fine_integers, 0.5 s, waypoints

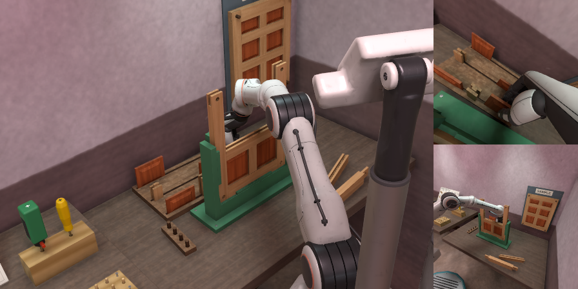R 636 -454 88, -21 15 -97, 94 -25 -24, 11, tips 21 53 178, 30 85 181, 5 85 181, -14 57 94, -30 56 84. Base. Camera -205 745 1133, 49 -67 -55, -83 -56 -5
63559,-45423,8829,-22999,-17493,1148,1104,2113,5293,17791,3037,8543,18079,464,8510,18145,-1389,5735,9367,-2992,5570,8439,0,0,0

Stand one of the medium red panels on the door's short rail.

63512,-46171,19125,-23075,-17468,1557,0,2253,7617,17004,2947,7269,17715,513,7400,17728,-1397,5755,9348,-2956,5574,8447,-4,4,0
